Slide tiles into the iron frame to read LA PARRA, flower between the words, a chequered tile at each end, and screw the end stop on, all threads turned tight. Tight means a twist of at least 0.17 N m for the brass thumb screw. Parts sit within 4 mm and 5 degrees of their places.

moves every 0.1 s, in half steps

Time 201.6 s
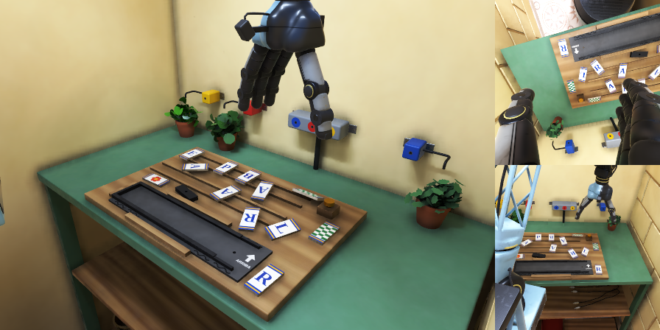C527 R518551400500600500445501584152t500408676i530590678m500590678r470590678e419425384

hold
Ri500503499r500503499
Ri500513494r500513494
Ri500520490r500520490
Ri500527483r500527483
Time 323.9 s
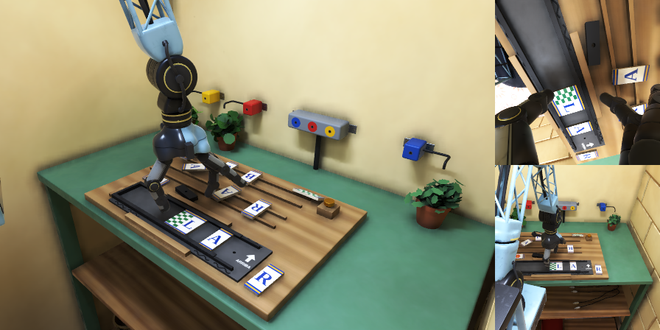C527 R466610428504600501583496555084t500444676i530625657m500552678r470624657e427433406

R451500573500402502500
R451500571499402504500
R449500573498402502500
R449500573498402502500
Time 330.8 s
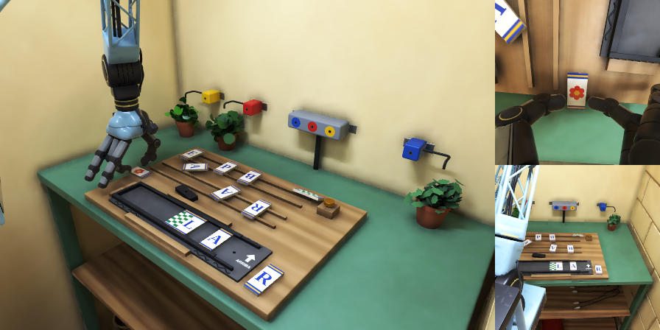C527 R422620480500600500440500420035t500469658i530625657m500527660r470625657e444453423

R500514498t500502499i500498502m500497499r500498502
R500508500t500502500i500500501m500499500r500500501
Rt500502500m500499500
R500500500t500503499i500497503m500496499r500497503
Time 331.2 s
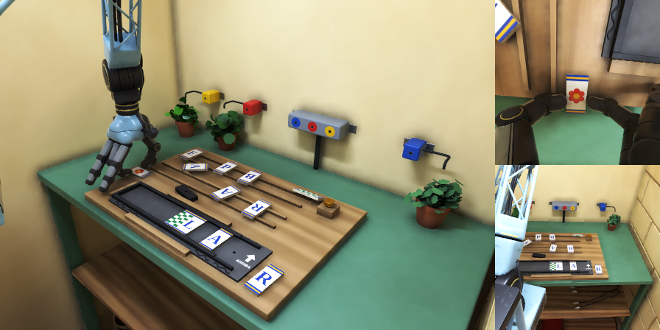C527 R422622480500600500440500420032t500471658i530624657m500526659r470625657e445454425

Rt500499500i500500499m500500501r500500499
Rt500502499i500499501m500497499r500499500
Rt500500501i500502498m500500501r500503498
Rt500504501m500496501
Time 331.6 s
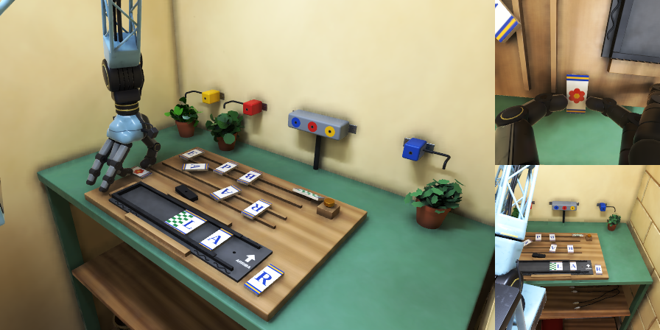C527 R422622480500600500440500420028t500472657i530624657m500524659r470623658e444454425

Rt500505501m500496501
Rt500505500i500502498m500495500
Rt500501498m500497498r500499501
Rt500503498i500499500m500494497r500493506
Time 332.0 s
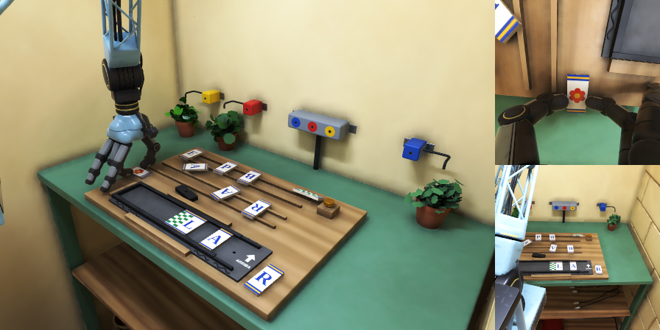C527 R422622480500600500440500420026t500473659i530621660m500523661r470625657e444454425

Ri500496504
Rt500504498i500494504r500492506
Ri500496503r500492506
Ri500493505r500492506
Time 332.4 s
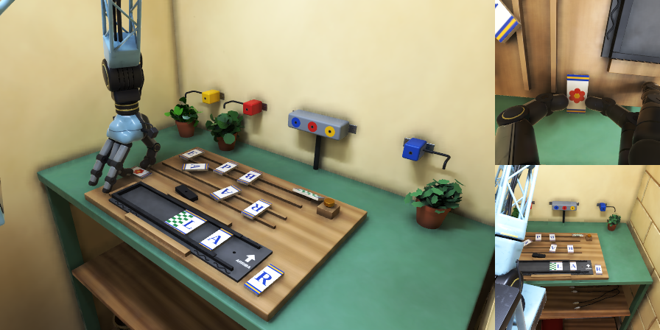C527 R422622480500600500440500420027t500473659i530615665m500523660r470615664e444454425

Ri500492505r500492505
Ri500493504r500492505
R500500500i500493504r500492505
R500496500i500492505
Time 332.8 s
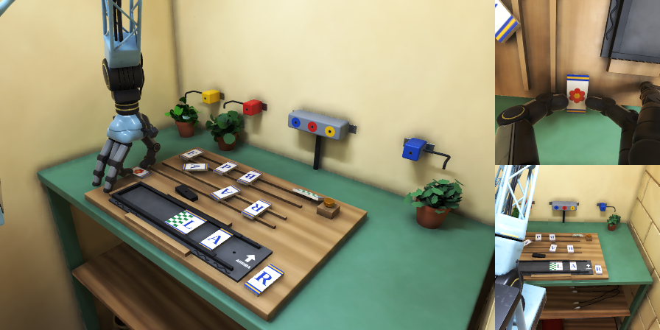C527 R422622480500600500440500420027t500473659i530612667m500523660r470605671e445454425

R500492500i500492505m500495498r500498501
R500486500
R505482495502502500500i500497502r500502499
R514480487500508500500r500503499
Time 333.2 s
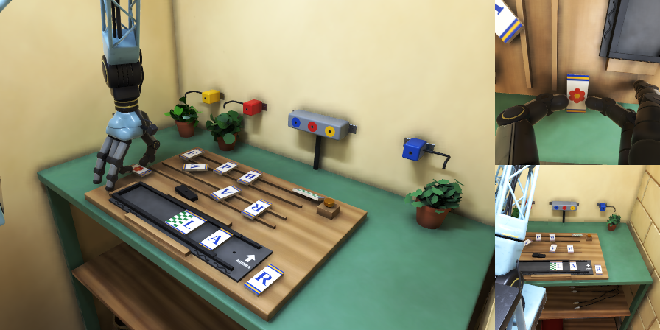C527 R422619480500600500440500420027t500473658i530605671m500523661r470604672e444452423

R527476470500516500500t500503498i500501499r500502499
R543468451498526502500
R562468431498536502500i500502499r500501499
R577478414498544502500
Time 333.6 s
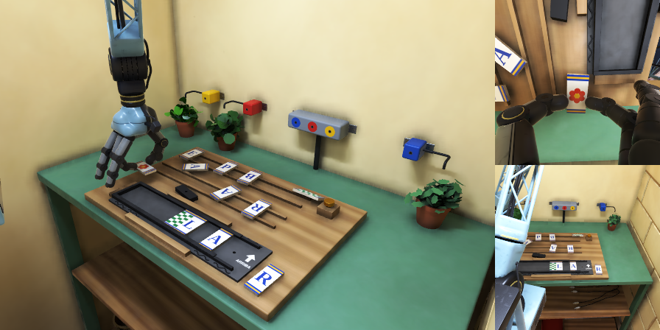C527 R431613470499600499427499432027t500473658i530606670m500523661r470606671e444446411

R584490406498550502500
R585496404497552505500
R587500402497552505500
R587500402497550505500r500501499
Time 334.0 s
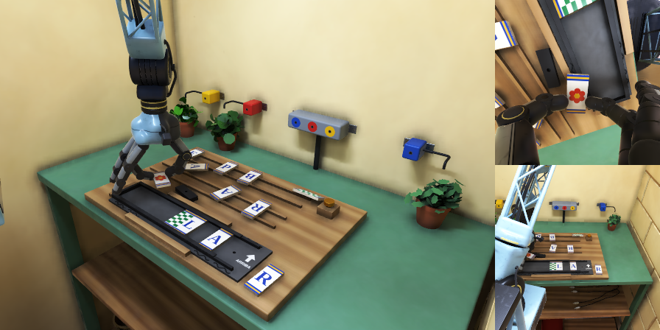C527 R448612451496600499407496462027t500473658i530607670m500523661r470607670e447443394

R585500402498550502500
R587500402498550502500
R587500404498552502500
R587500404499552504500
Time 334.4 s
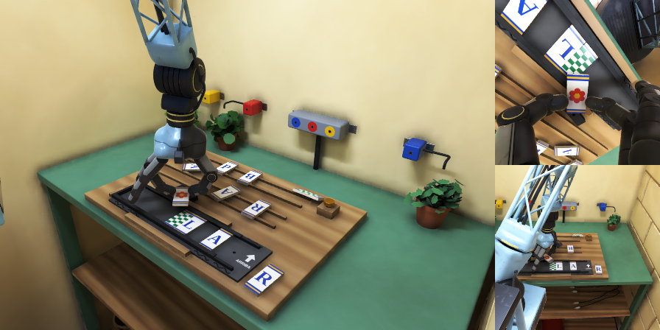C527 R465612431494600500400494498027t500473658i530607670m500523661r470607669e449443377

R587500402499550504500
R585500402501550504500
R585500402500550502500
R585500402500550502500
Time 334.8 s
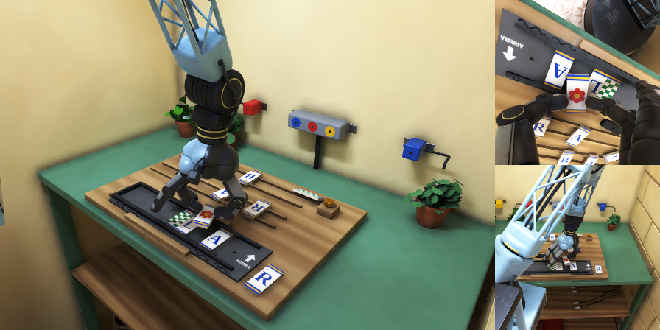C527 R482612411491600504406490534027t500473658i530607670m500523661r470608669e451445361

R580502409500548502500
R570504421500542502500
R553508439500532502500
R537514458500522500500
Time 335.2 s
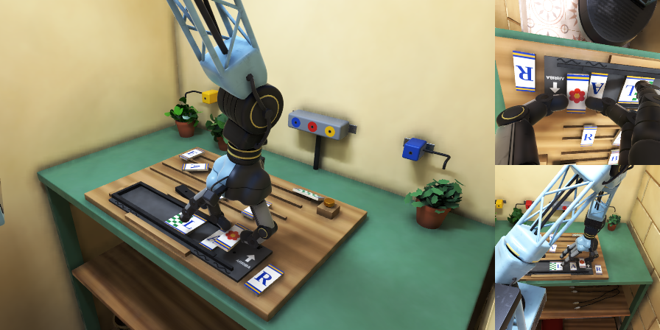C527 R496613394490599507421488560027t500473658i530607670m500523661r470608669e453449349

R520512478500512500500
R507506493
hold
hold
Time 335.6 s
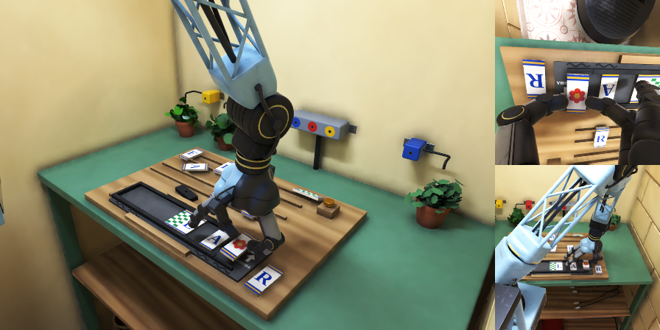C527 R499615391491599508424488564027t500473658i530607670m500523661r470608669e454451347

hold
R500510500494500503500t500503499i500501499m500496498r500501500
R500518500489500506500i500502498r500502499
R500518502489500506500i500503498r500502499
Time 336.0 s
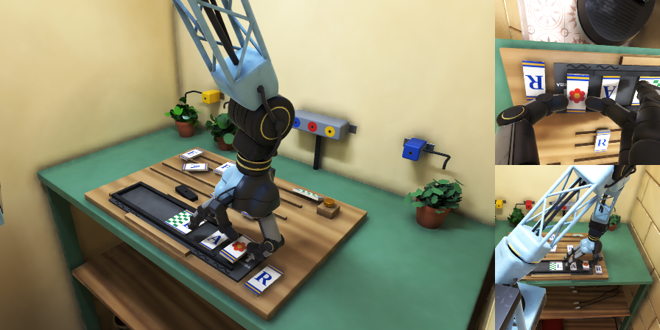C527 R499617391489599504424488564027t500473658i530608669m500523661r470609669e456452350

R500512502i500504498r500503498
R500506500i500504498r500503498
R503506504502500500500t500502499i500501499m500497499
R503506504504500497500t500501500i500499501m500499500r500499500
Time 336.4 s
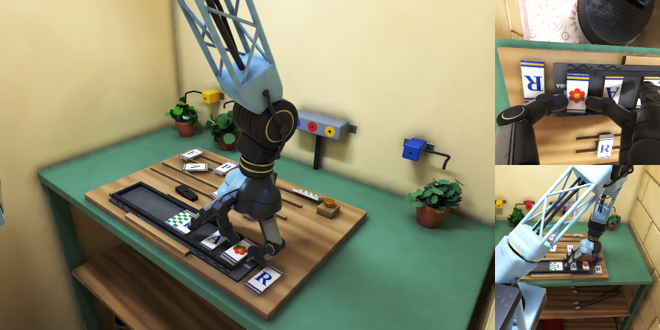C527 R499618391487599502424489564027t500473658i530612667m500523660r470612667e458453352

R500506500507500495500t500499500i500498501m500501500r500498501
R500506498509500494500
R495506497507500495500t500498500m500502500
R487504498t500496500i500507495m500505500r500507496
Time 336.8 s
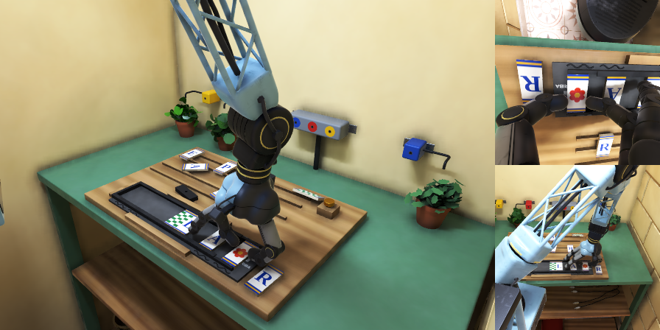C527 R499620391491599507424488564029t500472658i530610668m500524661r470610668e457453349

R478500500t500498500i500511492r500510493
R467498510i500511492r500510492
R463500521r500506495
R459500532
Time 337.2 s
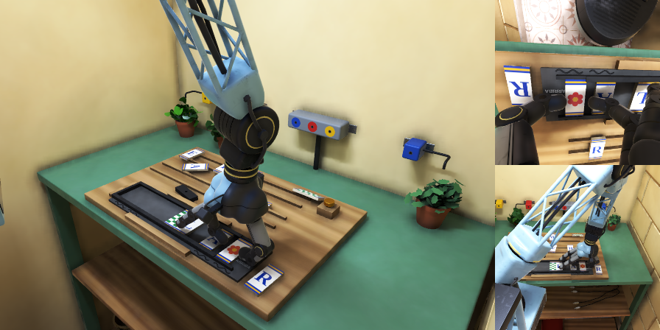C527 R493620393492599508424489564035t500470658i530622659m500528661r470621660e456451351

R456500537
R458500535
R465500531
R476500521
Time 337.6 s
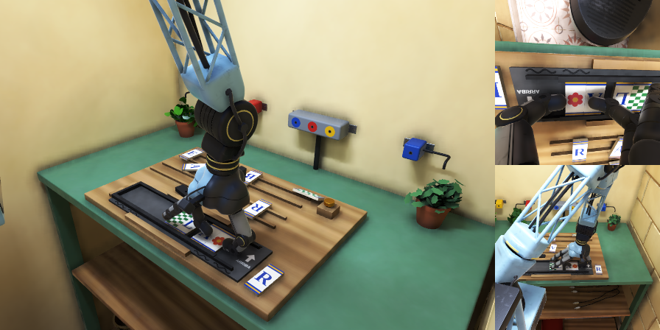C527 R485620400492599508424489564035t500470658i530623659m500528660r470622659e454449358

R484500513t500500499
hold
hold
hold
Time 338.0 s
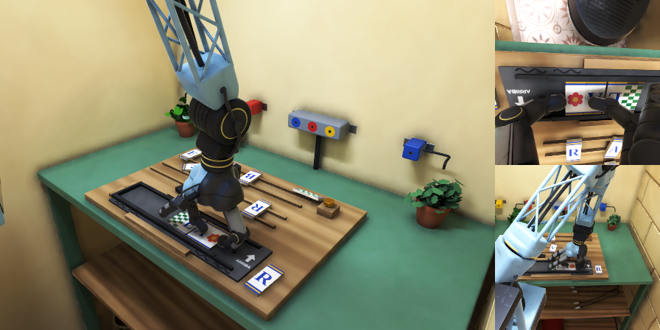C527 R483620402492599508424489564035t500470658i530622659m500528660r470622659e454448359

R502492500
R502486498
R502480498i500500499r500501499
R500482502500504500500i500501499
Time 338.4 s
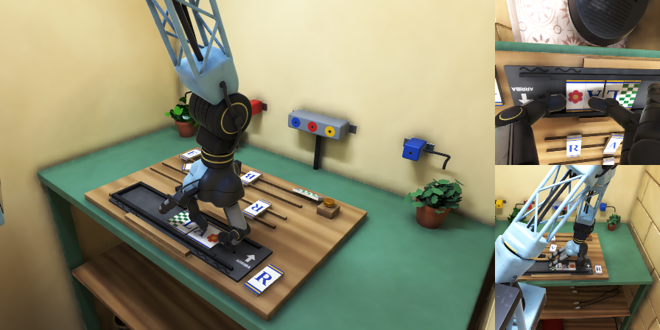C527 R483617402492599508424489564035t500470657i530622659m500528660r470623659e452447358

R501482516500516500500i500502498r500502498
R500486531500532500500i500502498
R501490549498554498500i500501499
R502496563498570498500
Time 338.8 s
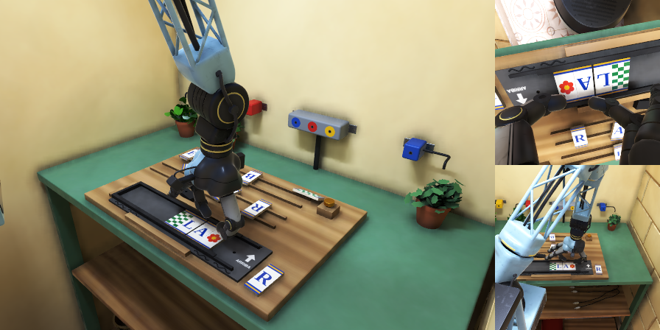C527 R484615409494599509445489583035t500470657i530624657m500528660r470624657e450444364

R501500569498574498500
R500500565498570498500
R500500561498568498500
R500498561498566500500
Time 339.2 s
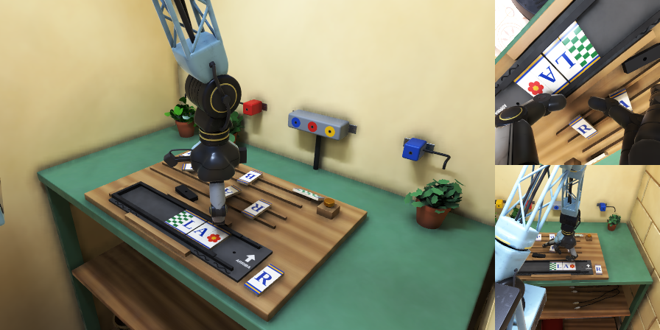C527 R484615422500600509493491599035t500470657i530624657m500528660r470624657e447442382

R499498559498564500500
R501500559498564500500
R501500559498564498500
R502500561498564498500
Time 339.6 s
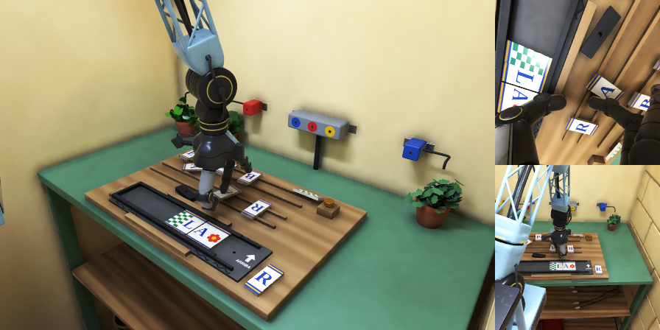C527 R485615434503600507538492592035t500470657i530624657m500528660r470624657e443442399

R502498561498564500500
R502500561498564500500
R502500563498566500500
R500500563498568500500
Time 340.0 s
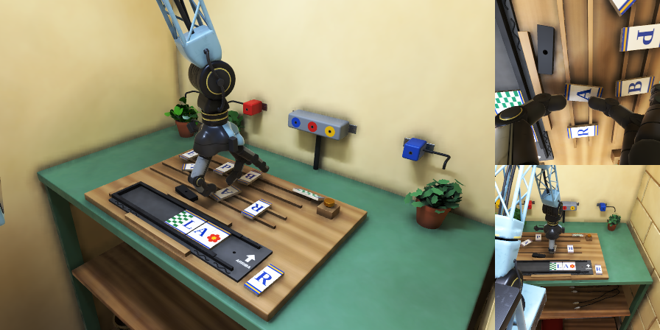C527 R485615447505600504576493564035t500470657i530624657m500528660r470624657e437443416

R500500565498570502500
R501500569498574502500
R502500573498578502500
R501500577498584500500
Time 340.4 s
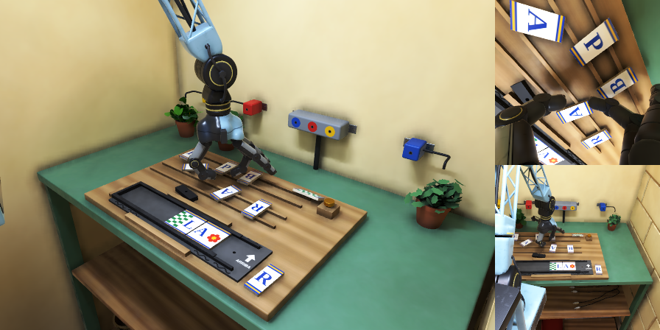C527 R486615461504600501599496515035t500470657i530624657m500528660r470624657e429447433

R503500581500590502500
R502500583500590502500
R503500579500584502500
R501500567500572500500
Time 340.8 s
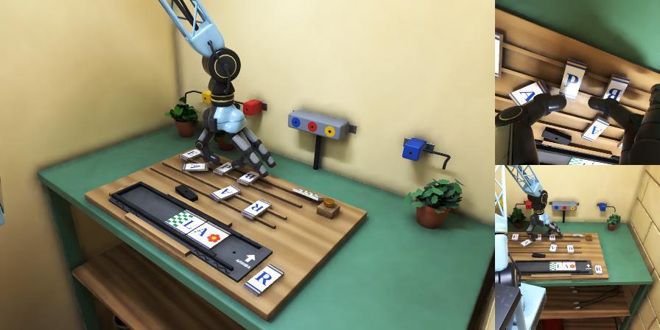C527 R487615477502600499589497454035t500470657i530624657m500528660r470624657e419455450

R503500546500550500500
R501500526502528500500
R502500510502512500500
hold
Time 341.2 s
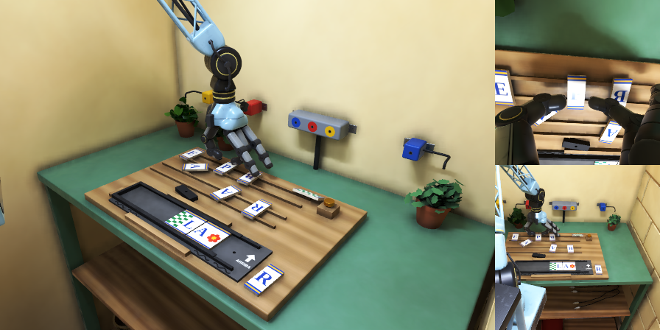C527 R487615482502600499578498438035t500470657i530624657m500528660r470624657e416458456

hold
R500508500
R500516500
R500522500e504516511
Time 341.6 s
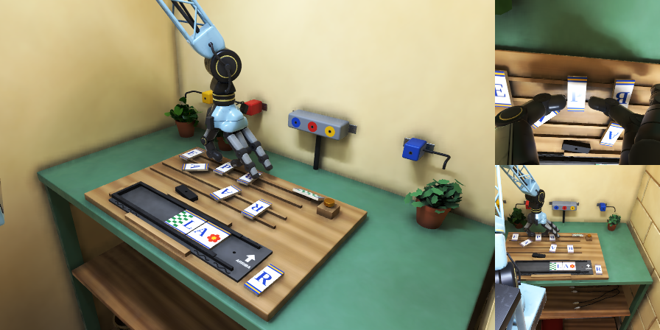C527 R487617482502600499579498438035t500470657i530624657m500528660r470624657e417459457

R500522498t500502500m500498499
R500518498t500501500i500499501m500497499r500499501
R500512500t500503499i500494505m500495498r500494505
Rt500499500i500501500m500499500r500501500
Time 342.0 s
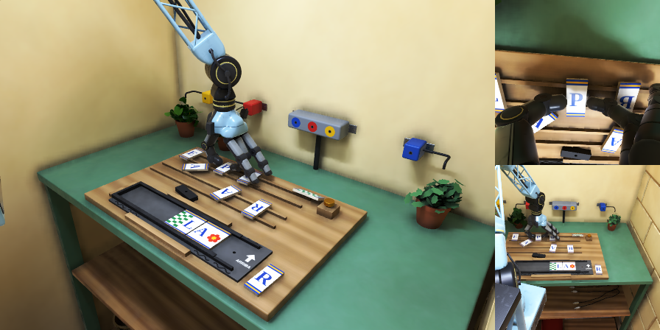C527 R487620482502600499579498438030t500471657i530621660m500525659r470621660e417462458

Rt500502500i500499501m500498500r500499501
Rt500501501i500503497m500500501r500503497
Rt500504501m500496501
Rt500505500m500496500
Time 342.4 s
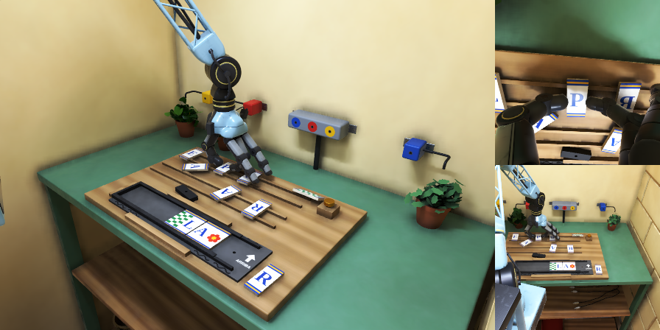C527 R487620482502600499579498438027t500473658i530624657m500523660r470624657e418462458

Rt500499500m500495500
Rt500501499i500499501m500497499r500499501
Rt500503498i500496504m500495497r500496504
Ri500493506r500493506
Rt500505498i500492506r500492506
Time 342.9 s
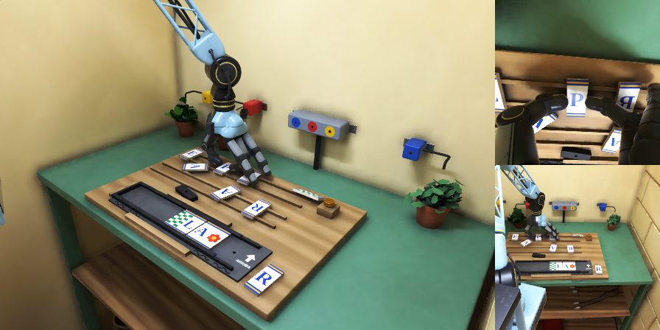C527 R487620482502600499579498438027t500473658i530619661m500523660r470619661e418462458

Ri500492506m500494498r500492506
Ri500492506r500492506
Ri500492505r500492505
Ri500492505r500492505
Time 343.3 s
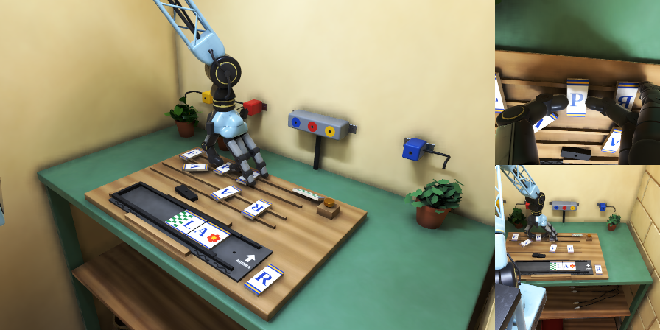C527 R487620482502600499579498438027t500473658i530609668m500523660r470611667e417462458

Ri500492505r500492505
hold
R500500500t500503499i500495503m500495498r500493504
R500498500i500498501
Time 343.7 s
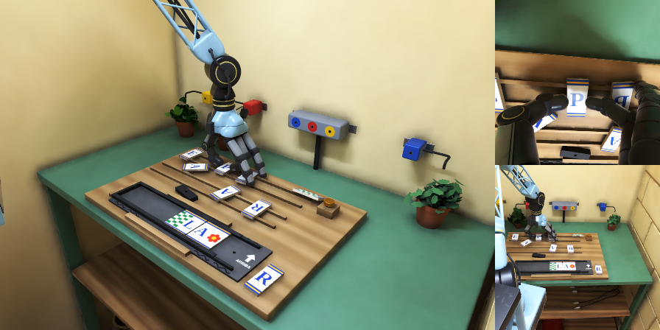C527 R487620482503600498579497439027t500473658i530604672m500523660r470608669e417462459

R498492500i500501500r500496503
R498486500i500503498m500496498r500499501
R501482494i500504498r500501500
R503482483t500502499i500504497r500503498
